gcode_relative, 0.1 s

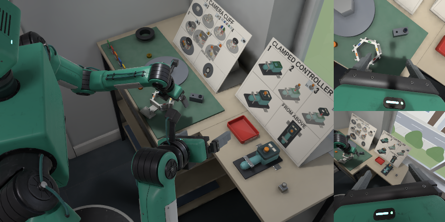R 499 -177 1314, 70 54 -47, 72 -56 42, 110. L 540 286 954, 31 23 -92, 60 -80 0, 102. Base. Camera 310 -668 2023, 13 64 -76, 97 -25 -4

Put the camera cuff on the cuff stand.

T1 G91 G1 X-0.3 Y0.5 Z0.2
T2 G91 G1 X-8.8 Y14.9 Z-1.4 A-0.7 B0.1 C-7.4 S102.0
